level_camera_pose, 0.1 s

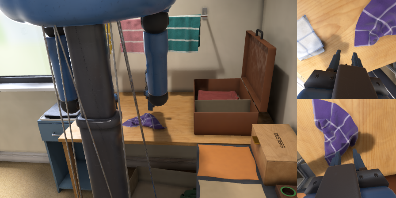R -32 661 1464, -7 100 2, 25 0 97, 39. L -268 671 1449, 9 99 7, 68 -1 -74, 38. Base. Camera 1516, -3 38 92, 100 8 0
R492665616493600502525500597039 L433668612509599507568499426038 B500500500

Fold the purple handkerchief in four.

R489667622494600500526501596039 L438670611507600506574499433038
